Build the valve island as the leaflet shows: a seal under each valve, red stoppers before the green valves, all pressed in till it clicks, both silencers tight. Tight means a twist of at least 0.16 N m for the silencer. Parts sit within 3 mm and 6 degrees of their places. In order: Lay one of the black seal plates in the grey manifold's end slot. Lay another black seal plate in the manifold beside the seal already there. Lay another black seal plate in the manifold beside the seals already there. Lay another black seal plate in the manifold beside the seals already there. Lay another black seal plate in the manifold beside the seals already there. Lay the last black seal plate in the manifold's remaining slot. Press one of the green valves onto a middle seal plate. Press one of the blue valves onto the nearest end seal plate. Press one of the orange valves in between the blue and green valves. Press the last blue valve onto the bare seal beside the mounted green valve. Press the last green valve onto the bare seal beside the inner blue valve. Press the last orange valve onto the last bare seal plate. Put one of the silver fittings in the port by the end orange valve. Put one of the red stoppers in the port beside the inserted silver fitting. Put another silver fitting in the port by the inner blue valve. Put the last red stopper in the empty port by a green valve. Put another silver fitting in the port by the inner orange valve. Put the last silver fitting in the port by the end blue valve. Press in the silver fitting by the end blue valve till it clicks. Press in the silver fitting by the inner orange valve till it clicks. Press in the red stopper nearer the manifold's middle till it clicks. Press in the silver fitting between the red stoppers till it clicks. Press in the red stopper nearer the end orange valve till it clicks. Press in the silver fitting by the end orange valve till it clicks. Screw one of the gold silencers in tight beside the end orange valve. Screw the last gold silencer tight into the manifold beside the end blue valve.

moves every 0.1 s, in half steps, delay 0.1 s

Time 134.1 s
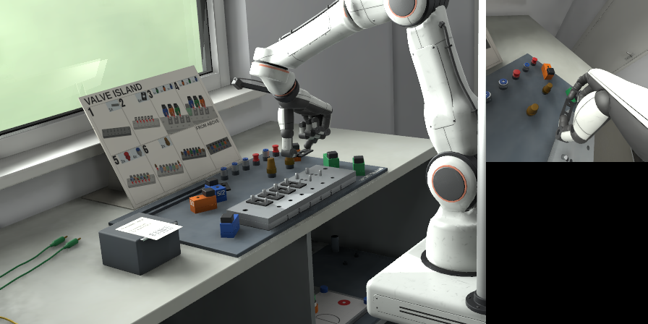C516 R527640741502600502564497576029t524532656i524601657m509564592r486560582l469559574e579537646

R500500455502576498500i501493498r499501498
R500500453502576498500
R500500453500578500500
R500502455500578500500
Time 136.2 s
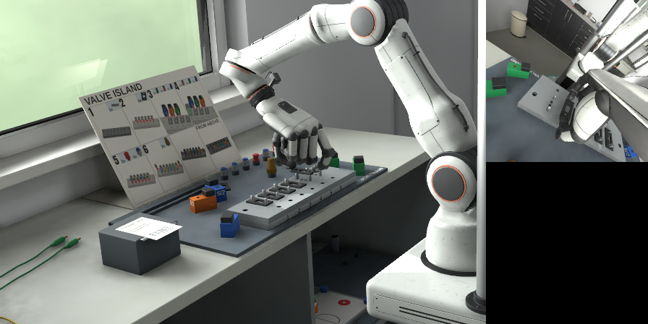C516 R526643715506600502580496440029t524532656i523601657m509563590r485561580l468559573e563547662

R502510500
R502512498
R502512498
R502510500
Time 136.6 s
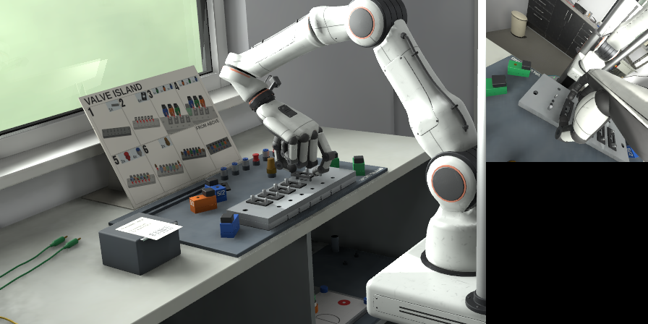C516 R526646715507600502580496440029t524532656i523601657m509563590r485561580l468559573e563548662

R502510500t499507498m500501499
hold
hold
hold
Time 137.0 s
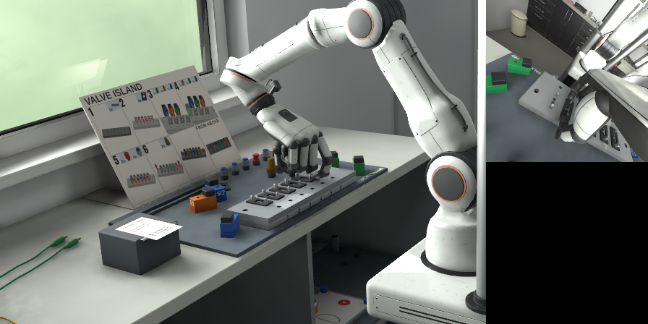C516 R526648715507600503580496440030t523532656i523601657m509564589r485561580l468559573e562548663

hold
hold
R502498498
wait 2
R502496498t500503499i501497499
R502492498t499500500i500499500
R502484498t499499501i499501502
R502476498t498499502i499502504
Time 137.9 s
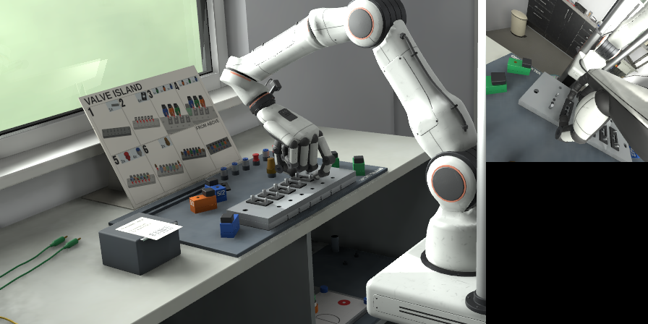C516 R526647715506600502580496439030t524531656i524601657m509564589r485561580l468559573e563548663

R502470500t498498504i499503504m500499502r500499501l500499501
R502466500m500499507r501496504l501497504
R502458500t500499502m500497511r500497509l502496506
R502456500m500498511r500500507l501498507
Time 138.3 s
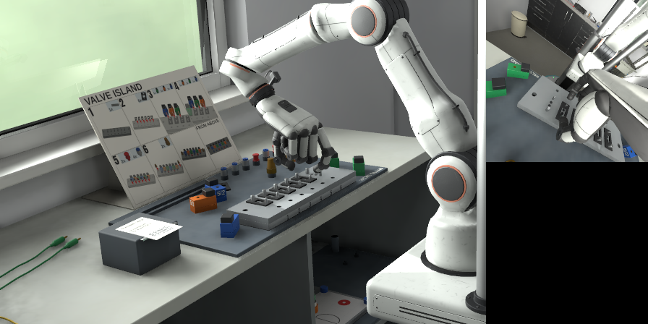C516 R526641715506600503580497440033t521529660i522604662m509563592r486559581l468558574e564547661

R502470500m500500508r500500504
Rr500500503l501500502
Rm500500502r500500503l501500502
Ri500501500m500500501r500500503l501500503
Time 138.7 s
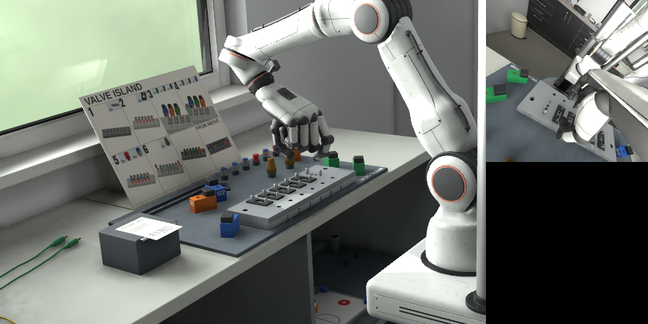C516 R526635715506600503580497440033t522529660i522604662m509562604r486558589l469556581e565546660

Ri500501501m500500501
Rt501496505i499506506
Rt502483513i498519514r500500501
Rt502470515i499533513
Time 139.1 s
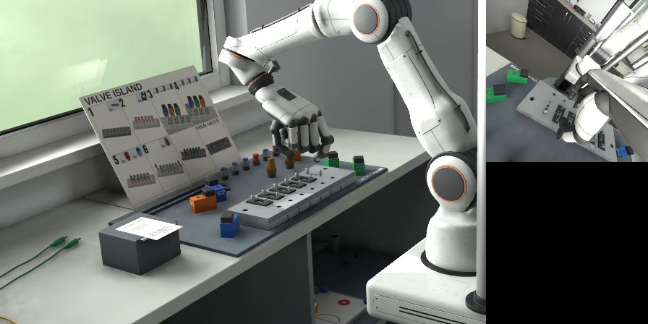C516 R526635715506600503580496440035t522528662i522607665m509562605r486558592l470555584e565546660

Rt498464508i501532506r500500501
Rt499476502i501517501l500500501
Rt501488499i501508499
Rt499496499
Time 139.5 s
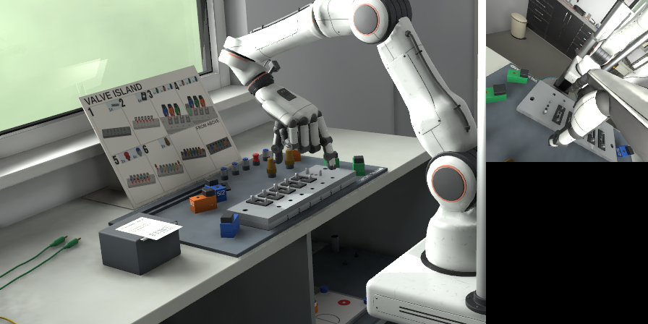C516 R526635715506600503580496440094t522488676i521646677m509562605r486558593l470555584e565546660

hold
R500496500500498500500t499502501i500498501
R491492504498486500500t500508502i500492502
R481488508498470500500t500512501i500489501
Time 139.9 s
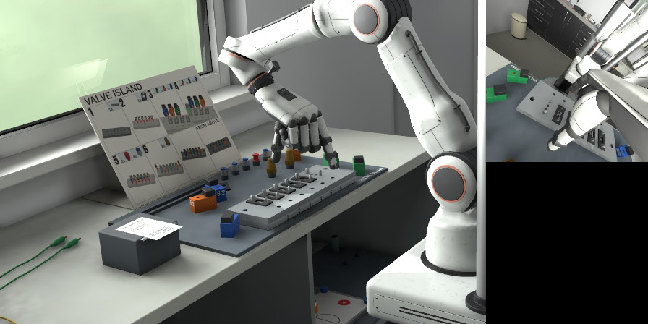C516 R526635715506600502580496440099t521485675i522648676m509562605r486558593l470555585e565546660

R468490512498454500500t500512501i500490500
R458494514498440498500t500508500i500493499
R448498518498428498500i500491499
R440498519498416500500t499503498i499489500
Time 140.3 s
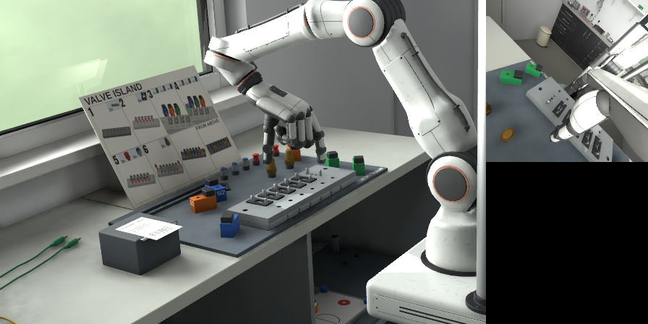C516 R518634718506600501597495475075t522500678i522631678m509562605r486558593l470555585e559548658

R435496522498408500500t500509500i500488500
R433496522498408500500t500511500i500488500
R433498522498406502500t500511500i500489500
R435498522499406504500t500510500i500488500
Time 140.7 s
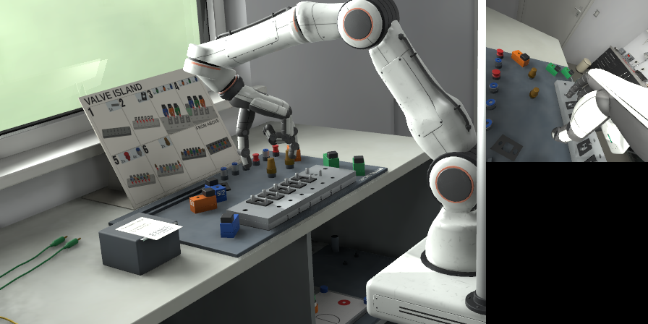C516 R505634722506600501594494534060t521508677i522617678m509562605r486558593l470555585e558547653

R433496522499404504500t500510500i500488500
R433496520499406504500t500510500i500488500
R436496520499412506500t500510500i500495500
R444496518499420508500t500510500i500496500
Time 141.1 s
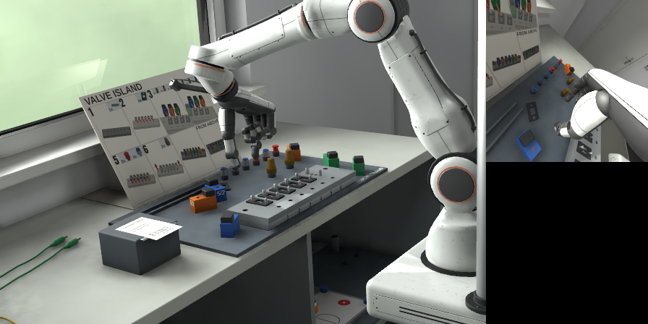C516 R490634727505600500549497587039t521521677i522602678m509562605r486558593l470555585e563543648

R454496516499430508500t500511500
R462496513499440506500t500502499i500494499l501500499
R469494510501452506500t500501500i500499500l501500500
R479496508501466506500t500501500i500499500
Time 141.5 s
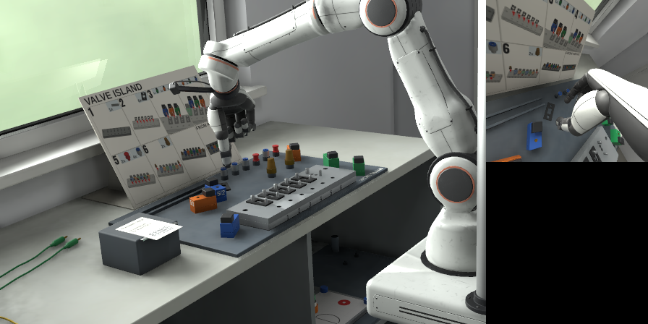C516 R479634731504600500497500600026t521533677i522597678m509562605r486558593l470555585e568540647

R491496504501482506500t500506499i500497499m500500499r500500499l500500499
R498496502t500502500i499500500m499500500r500499501l499500500
Rt500501500i500499500r500499501l500500501
Rt500504500i500496500m500500498r500500499l501500499
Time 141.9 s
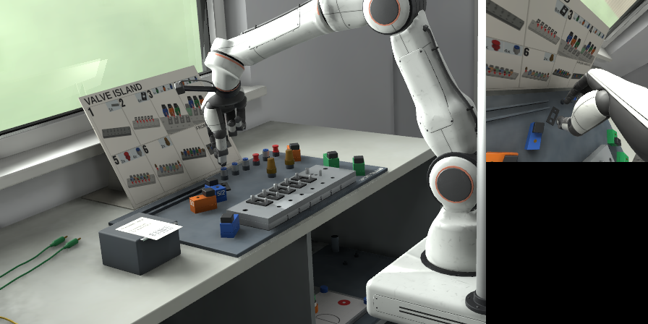C516 R476634732502600500481500598022t521535676i522595677m509562605r486557593l470555584e570540647

Rt500501500i500501500m500500501r500501500l501500500
hold
R502506500r500500501
R498516498500500502500
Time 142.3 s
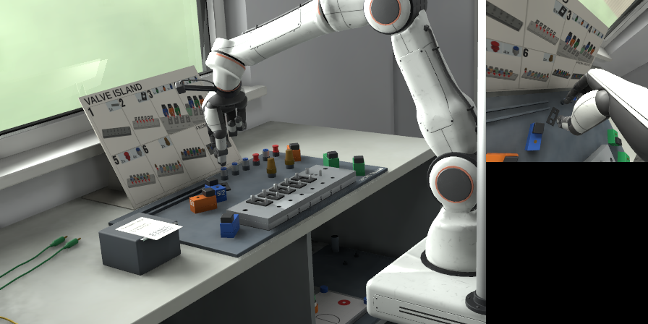C516 R476634732501600500482500598021t521537676i522596678m509562605r486557594l470555584e570540647

R495528497
R495534497
R500540498
R502542500
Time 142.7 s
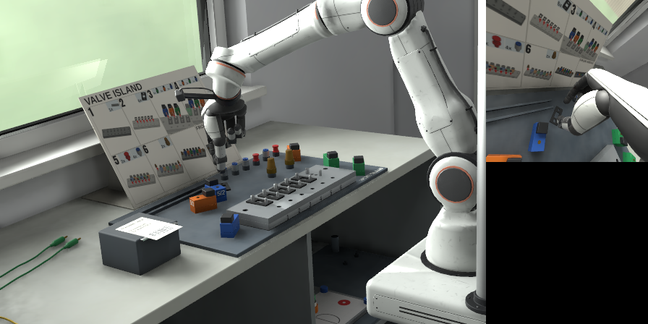C516 R475639731500600500482500598022t521536676i522597678m509562606r486557594l470555585e568540647

R502538500
R502530500
R502524500
R502516500
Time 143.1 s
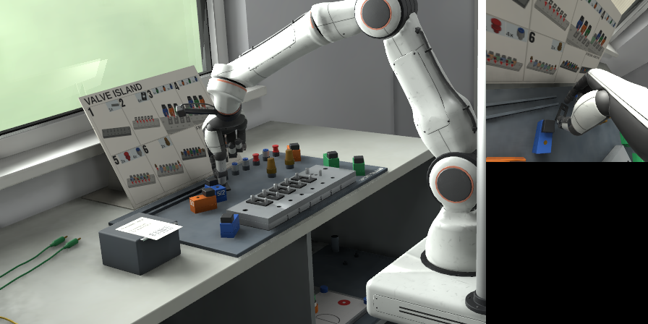C516 R474648731501600500481500598022t521536676i522597678m509562606r486557594l470555585e566542649

R502510500
hold
Ri499501500
Rt500502500i499498500
Rt500505500i499496500
Ri500496500
Ri500495500
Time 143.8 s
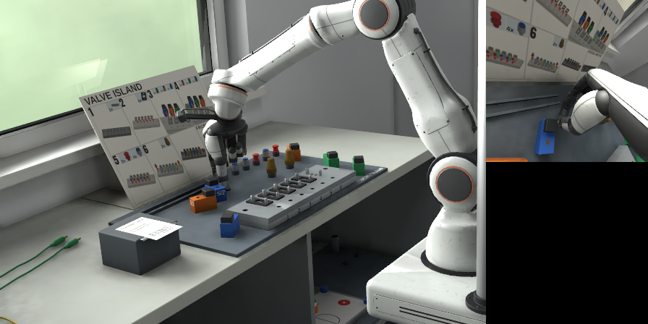C516 R474650731500600500481500598021t521537677i521596678m509562606r486557594l470555585e565542649

Rt500505500i500494500
Rt500505500i500494500
Rt500505500i500493500
Rt500502499i500496499
Rt501506498i501493497m500500497r500500497l500500498
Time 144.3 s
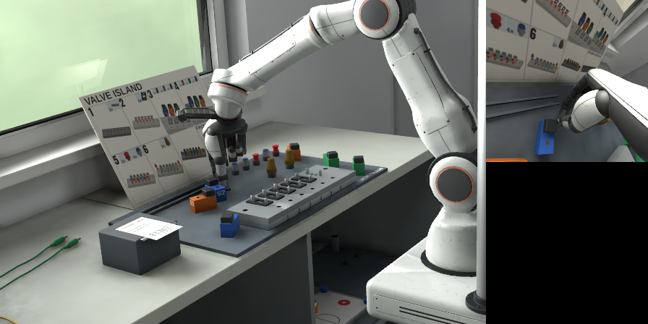C516 R474650732500600501481499598016t521540677i521592679m509562606r486557594l470555585e565542649

Rt501507498i501492497m500499495r500500496l501500496
Rm500500495r500500496
Rm500500495r500500496l501501496
Rm500500495r500500496l501501496
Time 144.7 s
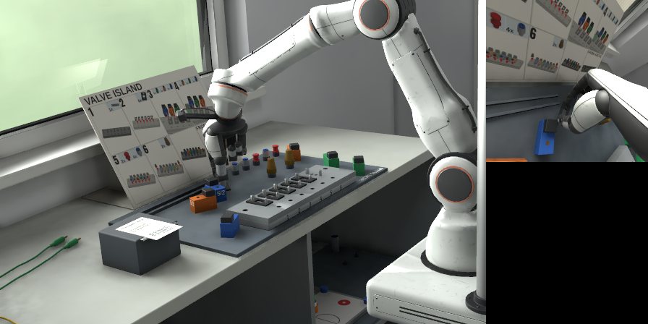C516 R474650732500600501481499598016t521539677i521592678m509562601r486557590l470556581e565542649

Rm500500496r500500496
Rm500500496r500501496l500501497
R504502497m500500496l500501497
R504488497m500501496r499501497l500501498
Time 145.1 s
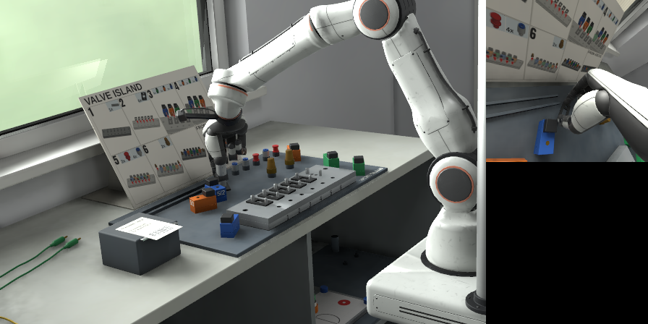C516 R474650732500600501481499598016t521539677i521593678m509562595r487557584l470557576e565542649

R504470499
R506446499500506500500r499502498l500501499
R514436497500516500500
R528440495500532500500
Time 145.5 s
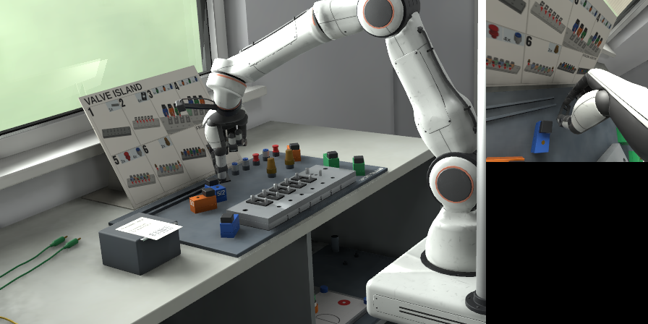C516 R475642731500600501485499599017t521539677i521592678m509563592r486559582l469558574e567541648

R542452494500548498500
R553474492500562498500
R560488493502570498500
R564498492501574496500
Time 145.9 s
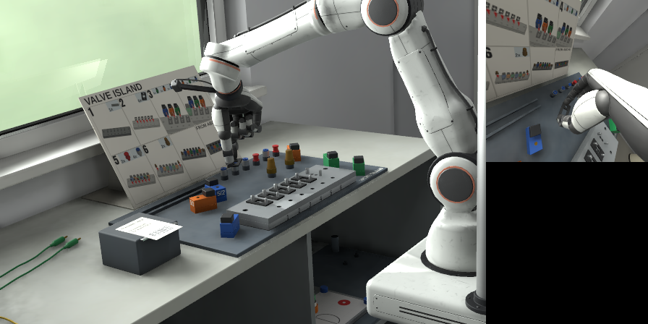C516 R485634730500600501523499597017t521539677i521592678m509563592r486559582l469559574e568540646

R564500492501574496500
R563500491501574496500
R565500490499576496500
R566500492499576496500
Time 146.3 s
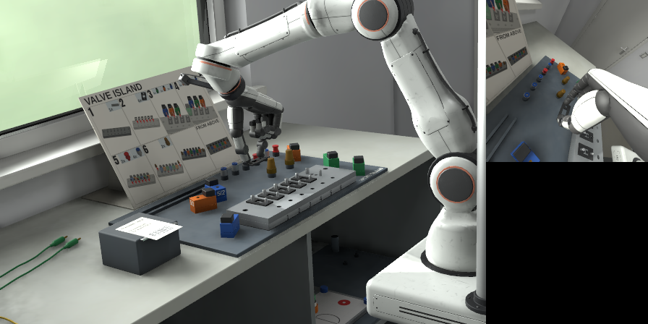C516 R498633729501600503571497570017t521539677i521592678m509563592r486559582l469559574e564542648

R566502492501576496500
R565502490502576498500
R566502492502576498500
R566500492500574498500
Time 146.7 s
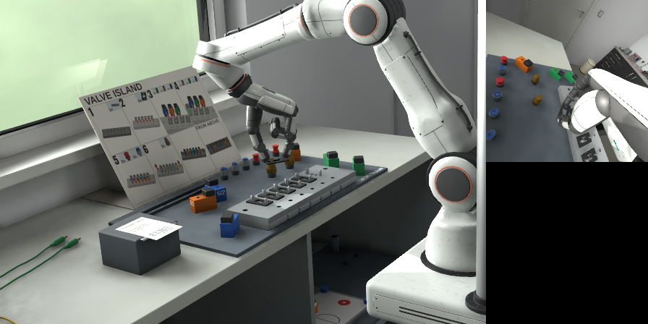C516 R512633727503600504598496522017t521539677i521592678m509563592r486559582l469559574e561545654

R565502490500574500500
R561502491500570500500
R557502492500564500500
R550504493500556500500
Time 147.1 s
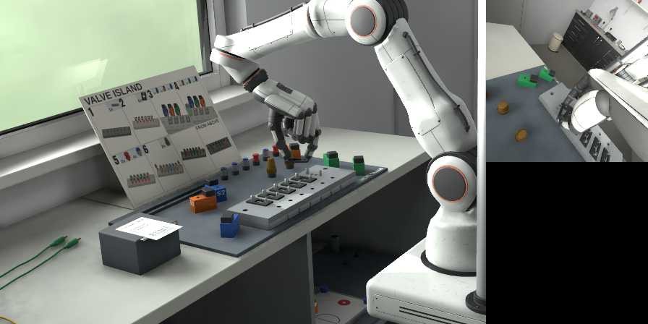C516 R525633725504600504595497469017t521539677i521592678m509563592r486559582l469559574e563547660

R541506492500546500500
R531512494500534500500
R524514496500526500500
R514510497
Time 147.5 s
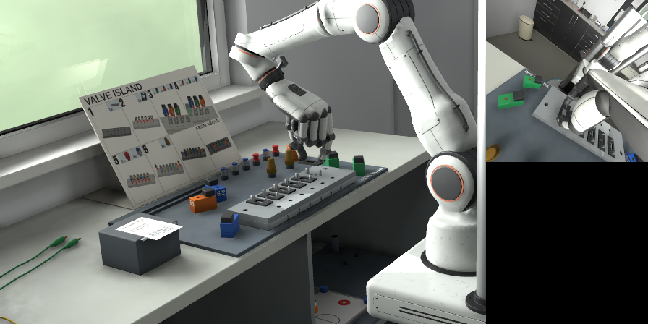C516 R533636724505600504581498441017t521539677i521592678m509563592r486559582l469559574e567546663

R506502497500504500500
hold
hold
R502504498503498495500
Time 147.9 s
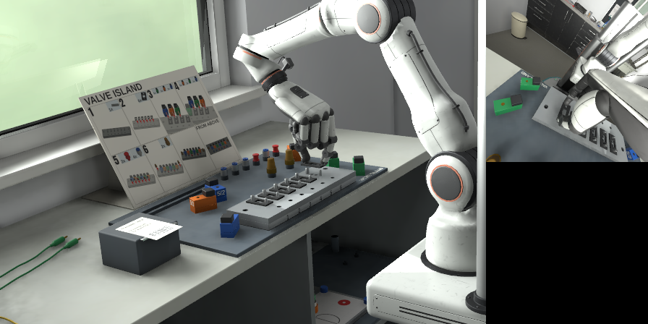C516 R534637724505600504578498438017t521539677i521592678m509563592r486559582l469559574e567546664

R499510496507496493500
R499512496
R502510498
R502506500
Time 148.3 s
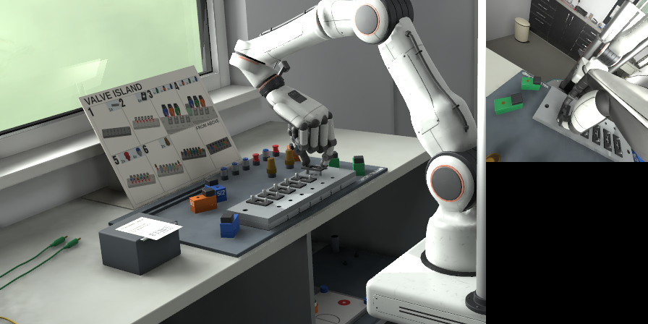C516 R534639724509599507579497439017t521539677i521592678m509563592r486559582l469559574e566547663

R502502500
R502504500
R502506498
hold
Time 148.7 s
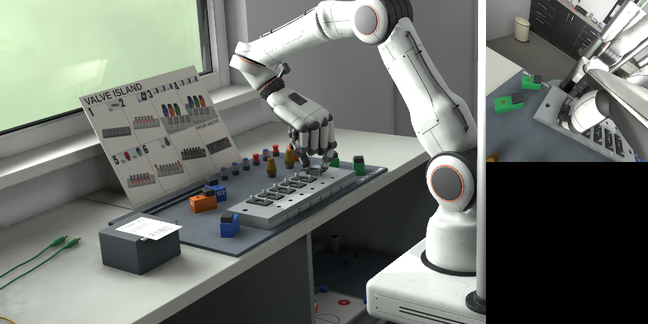C516 R534640724508599507579497439017t521539677i521592678m509563592r486559582l469559574e566547663

hold
hold
R502500500r500501500
Rt500505499i501495499m500500503r500500502l501499502
Rt500500499i500501500m500497506r500496505l501498505
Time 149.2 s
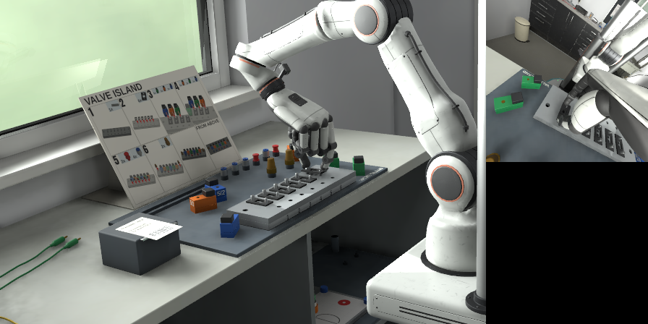C516 R534640724508599507579498439017t522539677i521592678m509563592r486560582l469559574e566547663

Rt500497500i500505500m500499510r500499507l501498509
Rt500496500i500505500m500500506r500499505
Rm500500504r500500503l500499505
R502496498t500497500m499500503r500500503
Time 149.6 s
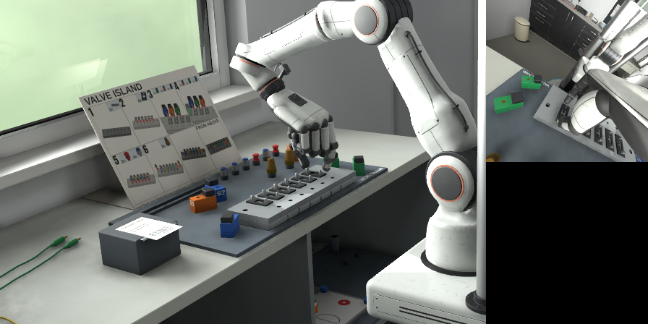C516 R534640724508599507579497439022t522536676i522597678m509561601r486557589l470556583e566547663

R502486500t500499500m499500503r500500503
R504474499500502500500t500498500i500502500m500501503r500500503
R509464503500508502500t500493500i500507500
R516462509500516502500t500487500i500512500m500501502
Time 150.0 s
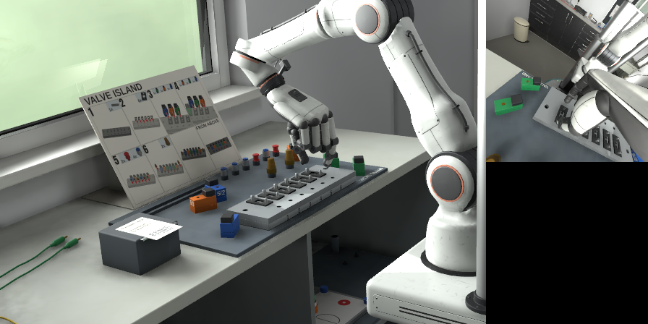C516 R534637724508599507579498438025t521534676i522600678m509561604r486557593l470555585e566547663

R532468519499530504500
R546480530499544504500
R560490540497558507500
R564496541497564509500
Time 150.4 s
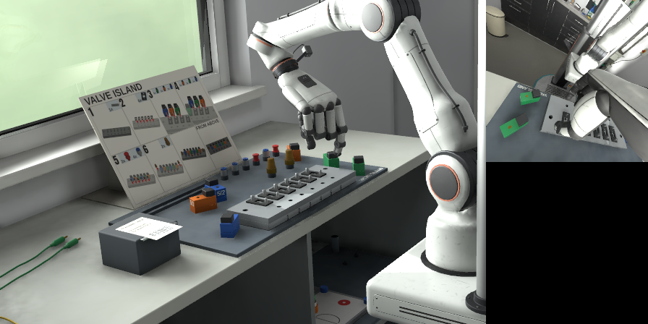C516 R541631729507600504560500420043t521522676i522611678m509562606r486557593l470555585e570546666

R569498542497566507500
R564500539497562507500
R557502536497556505500
R548504528497546505500
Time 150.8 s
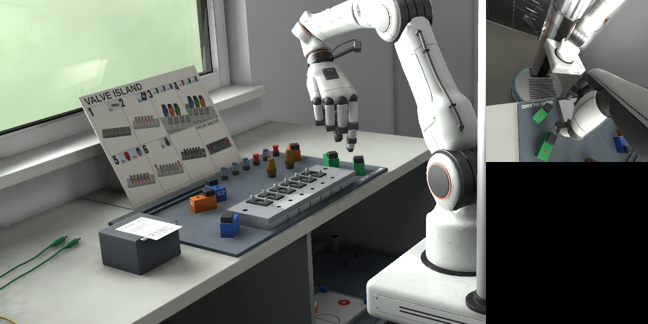C516 R554631738503600499515499401043t521522676i522611678m509562606r486557593l470555585e579549675

R534510520498534502500
R525514514500524502500
R513510506
R506502499502502500500
